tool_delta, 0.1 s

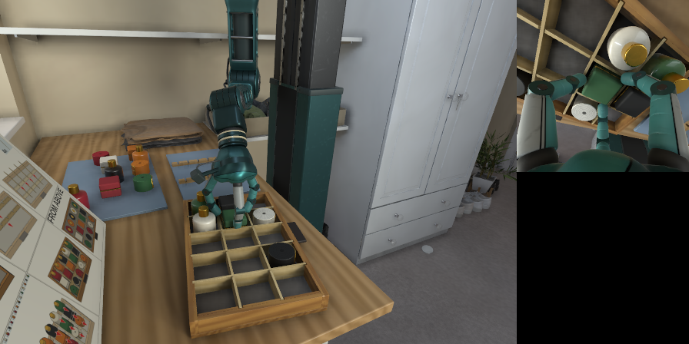R -46 367 570, 0 100 0, -26 0 97, 61, tips 0 -38 152, 35 20 152, -34 20 152. Base. Camera 1179, 1 42 91, 100 -3 0

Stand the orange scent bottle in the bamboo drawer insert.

R500500495500500500502t500498500i501501500m500500500 B500500500
